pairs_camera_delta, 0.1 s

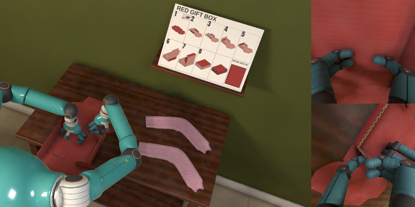R -295 154 1706, -37 69 63, -86 1 -51, 0, tips 0 -1 146, 12 11 108, -12 12 108. L -420 188 1714, -12 66 75, -94 -30 12, 41, tips 0 30 129, 12 -29 131, -12 -29 131. Base. Camera 1455, 13 -66 -74

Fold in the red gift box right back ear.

R: position x=-5 y=+5 z=-8 rotation rx=+1.1 ry=-5.5 rz=-6.3 thumb thumb_x=+0 thumb_y=+3 thumb_z=-1 index index_x=+0 index_y=+1 index_z=+0 middle middle_x=+0 middle_y=+1 middle_z=+0 | L: position x=-2 y=+5 z=+5 rotation rx=+0.0 ry=-0.3 rz=+0.1 grip=+5 thumb thumb_x=+0 thumb_y=+1 thumb_z=+1 index index_x=+0 index_y=-6 index_z=+3 middle middle_x=+0 middle_y=+0 middle_z=+0 | base forward=+0 left=+0 turn_left=+0.0
